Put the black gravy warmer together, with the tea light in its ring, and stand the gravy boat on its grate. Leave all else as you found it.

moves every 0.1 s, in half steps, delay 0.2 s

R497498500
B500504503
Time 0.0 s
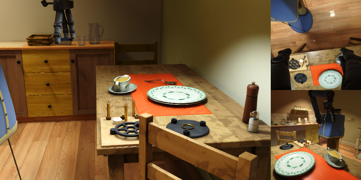C517 R421541585500600500506500600152t500408677i515590678m485590678e422432471

B500515511
B499529521
B499543531
B498554538
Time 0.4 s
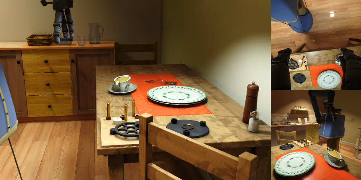C517 R418541592500600501503499600152t500408677i515590678m485590678e423432480

B498560543
B498562545
B498561544
B498555539
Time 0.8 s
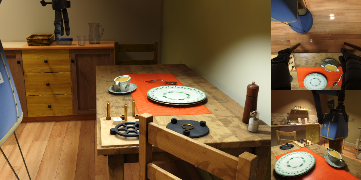C517 R407541626500600500491500600152t500408677i515590678m485590678e424432514

B498545532
B499532524
B500518513
hold
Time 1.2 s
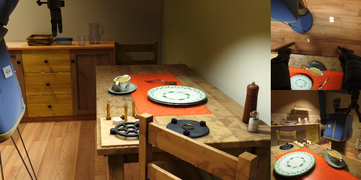C517 R395541650501600499482501598152t500408677i515590678m485590678e423432537

hold
hold
hold
hold
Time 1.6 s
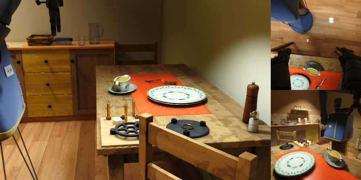C517 R394541652500600500481500598152t500408677i515590678m485590678e423432543

hold
hold
R500498497t500501500i500499500m500499500
R509504487500496500500t500509500i500491500m500491500
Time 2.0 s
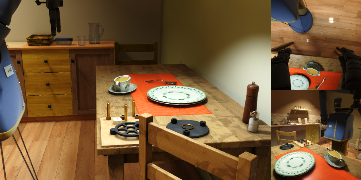C517 R393541653500600500481500598152t500408677i515590678m485590678e423432544

R523510475500490500500t500512500i500488500m500488500
R541520454501484501500t500511500i500489500m500489500
R556526437500480503500t500509499i500490499m500490499
R567530428500476503500t500506500i500489500m500489500e546504431
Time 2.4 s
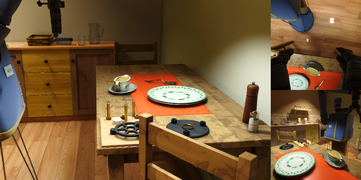C517 R397543650500600500476500597139t500418677i515580679m485580679e425432541

R568530427500474503500t500506500i500489500m500489500e539502427
R570530425500474500500t500506500i500488500m500488500
R571532424500474500500t500507500i500489500m500489500
R571534424499474501500t500507500i500489500m500489500
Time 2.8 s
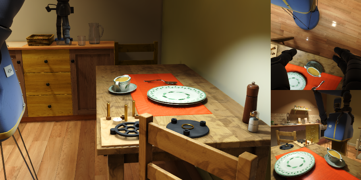C517 R413550633498600500457499590115t500428677i515565678m485565678e437433523

R571534427499474501500t500508500i500488500m500488500e530508430
R571532427499474501500t500509500i500488500m500488500e523506432
R568530427500474500500t500509500i500488500m500488500e522508434
R570532425500474500500t500509500i500488500m500488500e523512435
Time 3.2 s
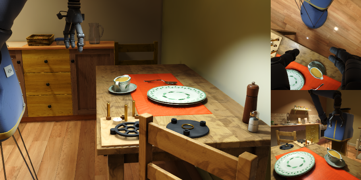C517 R428558617496600500441498581091t500437677i515551678m485551678e444435508

R571534424499474501500t500509500i500488500m500488500e519512437
R571534427499474501500t500509500i500488500m500488500e517512440
R571534427499474501500t500511500i500488500m500488500e517512442
R568532427500474500500t500511500i500487500m500487500e515514444
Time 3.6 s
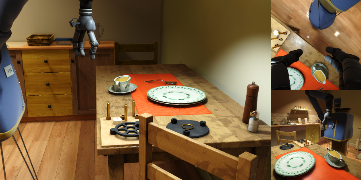C517 R444565601494600499427496568066t500448677i515537678m485537678e448438494

R568532427500474500500t500512500i500487500m500487500e513514447
R568532427500474500500t500512500i500494500m500494500e510514450
R571530427500474500500t500513500i500495500m500495500e510514453
R571532427499474501500t500513500e510516456
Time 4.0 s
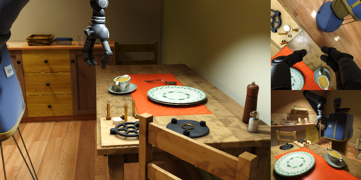C517 R459572585493600499415495552039t500462677i515523678m485523678e451441482

R570532425499474501500t500503499i500497499m500497499e509516460
R570532425500472500500t500509497i500492497m500492497e508516461
R570532425499472499500t500503499i500499499m500499499e513520461
R571532427499474499500t500510498i500495499m500495499e533542451
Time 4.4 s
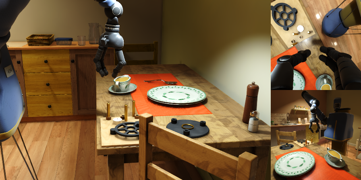C517 R474579569491600498407492535024t500472676i515520677m485520677e453444472

R568534430500476500500t500513496i500493498m500493498e546560442
R558542439500478500500t500500501i500503501m500503501e550566448
R541548454497482500500e540552471
R523544478
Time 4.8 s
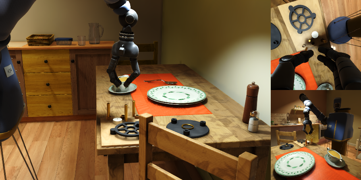C517 R488587554491599497402491518007t500484673i515514676m485514676e461455461

R507532495e528534493
R499518501
R497506500
hold
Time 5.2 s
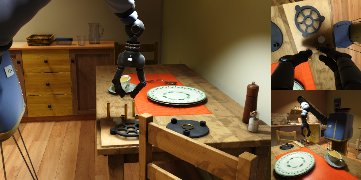C517 R492594551491599495401491513020t500477676i515520678m485520678e466461460

hold
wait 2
R497496503
hold
R497496503
